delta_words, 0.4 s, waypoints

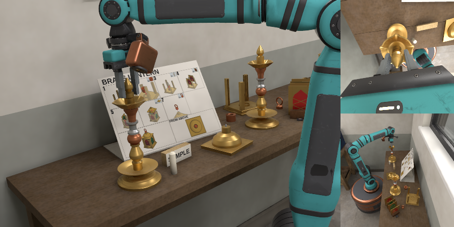R -137 242 1051, 0 100 0, 72 0 69, 36. Camera 516, -3 29 96, 100 9 0

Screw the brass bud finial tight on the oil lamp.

R right 0 ccw 1 close 17
